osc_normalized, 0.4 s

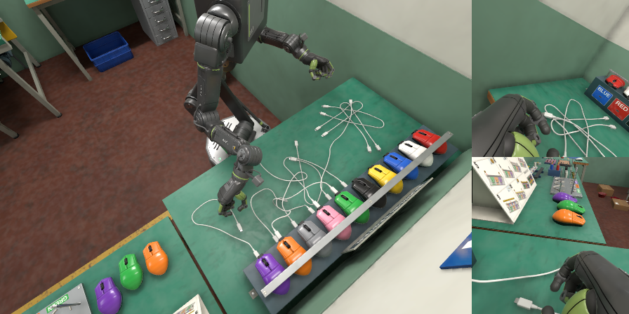R 276 -627 52, 36 -33 -87, -68 -73 0, 10, tips 17 29 106, 18 65 108, 7 43 74, -10 41 66, -21 39 60. L 401 71 96, 50 -72 -47, -82 -57 0, 10, tips 17 -29 106, 17 -65 108, 6 -43 74, -10 -40 66, -21 -39 59. Base. Camera 405 -806 855, -24 42 -87, 91 41 -5

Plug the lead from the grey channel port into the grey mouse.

[0.090, -0.043, -0.180, 0.006, 0.006, 0.020, 0.79, 0.000, 0.000, 0.000, 0.000, 0.000, 0.000, 0.000, 0.000, 0.000, 0.000, 0.000, 0.000, 0.000, 0.000, 0.000, 0.003, -0.001, -0.001, 0.000, 0.000, 0.000, 0.79, 0.000, 0.000, 0.000, 0.000, 0.000, 0.000, 0.000, 0.000, 0.000, 0.000, 0.000, 0.000, 0.000, 0.000, 0.000, 0.000, 0.000, 0.000]
